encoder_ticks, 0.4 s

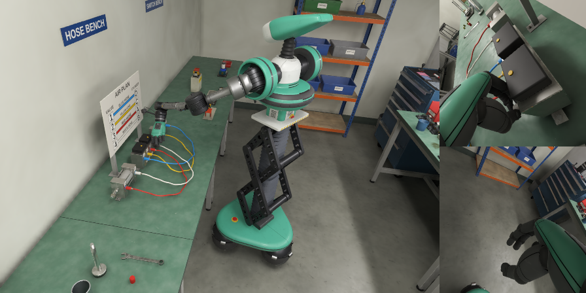R joints 58 56 -85 123 47 -115 153, 336 -263 171, -1 0 -100, 4 -100 0, 32, tips 15 23 125, 24 70 125, 6 70 125, -10 40 66, -21 39 60. L joints 50 48 -67 54 51 -94 137, 431 505 61, 0 -7 -100, 64 -76 5, 3, tips 15 -36 123, 25 -58 126, 7 -51 126, -10 -43 56, -22 -42 51. Torso joints 401. Base. Camera -775 1231 992, 58 -60 -56, -69 -72 6
2712,2689,1080,3444,2588,738,3790,32,15,23,125,24,70,125,6,70,125,-10,40,66,-21,39,60,2617,2592,1284,2660,2627,982,3604,3,15,-36,123,25,-58,126,7,-51,126,-10,-43,56,-22,-42,51,401,0,0,2048

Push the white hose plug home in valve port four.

2712,2689,1080,3444,2588,739,3790,32,15,23,124,24,70,125,6,71,125,-10,40,66,-21,39,60,2616,2596,1285,2666,2628,980,3606,0,25,-90,84,16,-25,108,2,-20,103,-10,-42,56,-22,-42,51,401,0,0,2048
